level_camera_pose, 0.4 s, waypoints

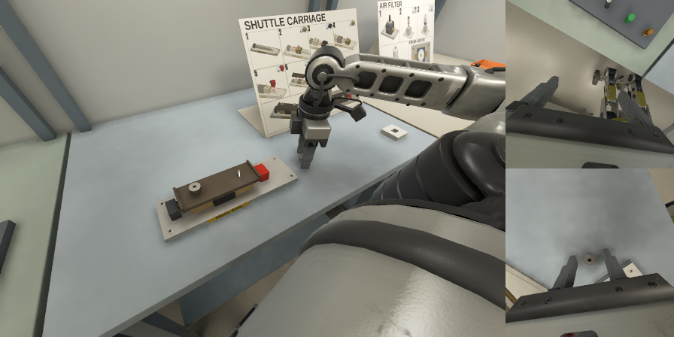R 129 329 373, 0 100 0, -1 0 -100, 48. L -398 189 -145, -1 100 0, 72 1 69, 110. Base. Head -44 45. Camera 344, 0 71 71, 100 0 0
R532582343500600500499500400048 L401547214499600500572501569110 B500500500 E500500

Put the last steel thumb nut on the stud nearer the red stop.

R532582343500600500499500400000 E501500
